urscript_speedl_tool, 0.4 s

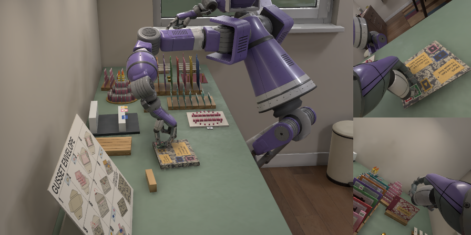R 4 459 2324, -35 94 -2, -94 -35 -7, 0, tips 33 78 94, 28 110 121, 5 40 64, -10 38 59. L -56 694 1476, -19 98 -4, -96 -20 -20, 9, tips 15 -35 125, 23 -59 126, 6 -59 126, -10 -40 66. Base. Camera 730, 0 37 93, 100 1 0

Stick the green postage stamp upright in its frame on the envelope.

speedl(in_tool([0.000, 0.000, 0.000, 0.00, 0.00, 0.00]), a=5) # right
rq_move(255) # right
set_thumb([0.000, 0.000, 0.000]) # right
set_index([0.000, 0.000, 0.000]) # right
set_middle([0.000, 0.000, 0.000]) # right
set_ring([0.000, 0.000, 0.000]) # right
speedl(in_tool([0.002, -0.003, 0.003, 0.07, 0.00, -0.04]), a=5) # left
rq_move(229) # left
set_thumb([0.000, 0.000, 0.000]) # left
set_index([0.000, 0.000, 0.000]) # left
set_middle([0.000, 0.000, 0.000]) # left
set_ring([0.000, 0.000, 0.000]) # left
set_base([0.000, 0.000, 0.000])
